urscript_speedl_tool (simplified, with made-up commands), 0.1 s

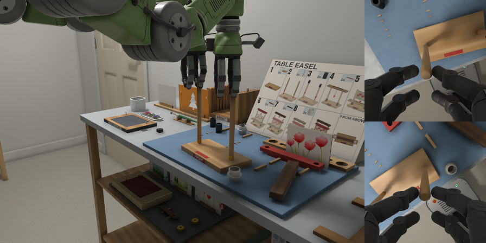R 112 154 778, -1 100 0, 1 0 -100, 15, tips 18 -15 147, 18 16 147, -18 16 147, -18 -16 147. L 30 154 912, 0 100 0, 24 0 -97, 16, tips 18 15 146, 18 -16 146, -18 -15 146, -18 17 146. Base. Camera 381, -1 29 96, 100 2 0

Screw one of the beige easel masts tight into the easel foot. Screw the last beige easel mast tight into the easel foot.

right: speedl(in_tool([0.000, 0.000, 0.000, 0.00, 0.00, 0.00]), a=5)
right: rq_move(238)
right: set_thumb([0.000, 0.000, 0.000])
right: set_index([0.000, 0.000, 0.000])
right: set_middle([0.000, 0.000, 0.000])
right: set_ring([0.000, 0.000, 0.000])
left: speedl(in_tool([0.000, 0.000, 0.000, 0.00, 0.00, 0.00]), a=5)
left: rq_move(240)
left: set_thumb([0.000, -0.020, 0.000])
left: set_index([0.000, 0.024, 0.000])
left: set_middle([0.000, 0.016, 0.001])
left: set_ring([0.000, -0.014, 0.000])
set_base([0.000, 0.000, 0.00])
